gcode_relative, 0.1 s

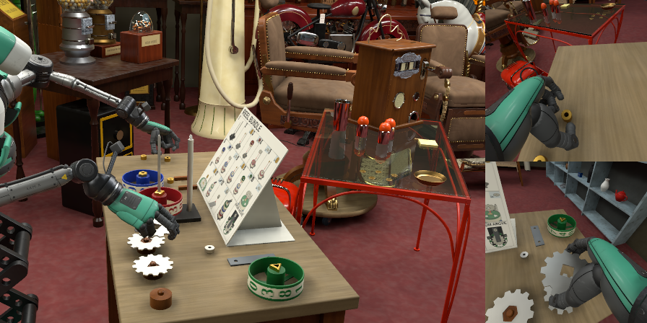R 473 -419 119, 35 34 -87, 76 -64 5, 78, tips 16 0 124, 24 97 125, 6 90 125, -10 43 56, -22 42 51. L 621 323 29, 21 -41 -89, -90 -43 -1, 29, tips 16 -16 109, 16 -76 108, 6 -43 75, -10 -40 66, -21 -39 60. Base. Camera 308 -1595 736, 28 89 -35, 96 -28 5

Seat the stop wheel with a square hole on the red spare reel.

T1 G91 G1 X0.8 Y19.8 Z11.5 A0.0 B0.0 C0.0 S63.3
T2 G91 G1 X0.0 Y0.0 Z0.0 A0.0 B0.0 C0.0 S31.0
T2 M100 (thumb) 0.1 -1.2 -4.1
T2 M100 (index) -0.3 -1.2 0.2
